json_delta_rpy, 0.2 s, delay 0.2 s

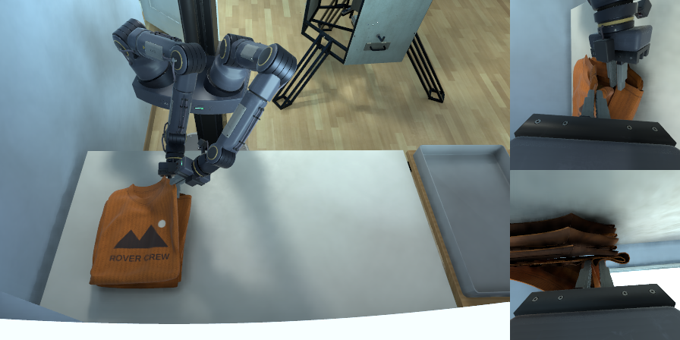R 547 45 78, 92 17 -36, -18 98 0, 14. L 546 65 174, 13 -73 -67, -12 66 -74, 3. Base. Camera 1075 381 1132, -54 -5 -84, -14 99 3

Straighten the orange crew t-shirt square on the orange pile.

{"right": {"position": {"x": 0.5, "y": -0.6, "z": 0.0}, "grip": 0.00}, "left": {"grip": 0.00}}
